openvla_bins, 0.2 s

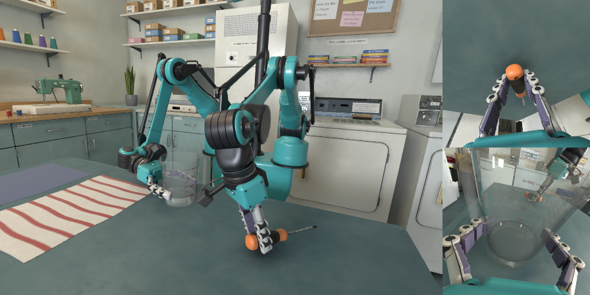R -118 129 724, 84 36 -41, -50 20 -84, 110. L 81 194 504, 28 88 37, -44 -23 87, 32. Camera 344, 3 -97 -24

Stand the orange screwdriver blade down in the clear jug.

128 128 128 128 128 128 233 132 106 130 128 128 128 0
